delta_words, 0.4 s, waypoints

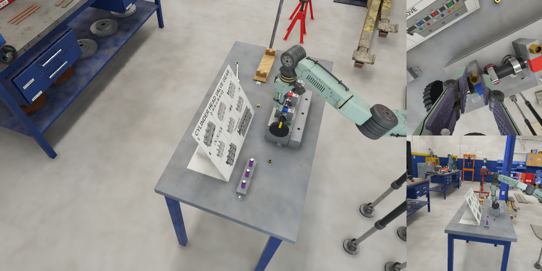R 310 924 862, 0 100 -1, 76 1 65, 21. Base. Camera 1107, -2 80 60, 100 3 0

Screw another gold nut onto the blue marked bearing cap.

R right 1 away 3 ccw 53 B500500500
